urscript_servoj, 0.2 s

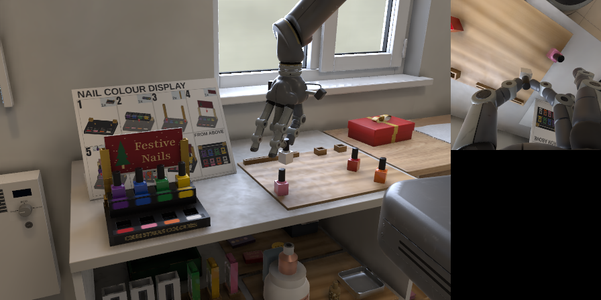R joints 3 46 15 81 -30 63 -125, 699 79 930, 1 0 -100, -55 83 0, 10, tips 0 -17 175, 30 99 175, 0 16 178, -30 98 175. Torso joints 775. Camera -232 450 1260, 92 -20 -34, -21 -98 -1
servoj([0.0445, 0.7982, 0.2564, 1.4204, -0.5256, 1.1029, -2.1837])
rq_move(238)
set_thumb([0.000, -0.017, 0.175])
set_index([0.030, 0.099, 0.175])
set_middle([0.000, 0.016, 0.178])
set_ring([-0.030, 0.098, 0.175])
set_torso([0.775])

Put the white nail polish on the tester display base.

servoj([-0.0285, 0.7388, 0.2342, 1.5006, -0.4712, 1.0793, -2.0814])
rq_move(255)
set_thumb([0.000, 0.008, 0.162])
set_index([0.030, 0.097, 0.176])
set_middle([0.000, -0.024, 0.154])
set_ring([-0.030, 0.094, 0.176])
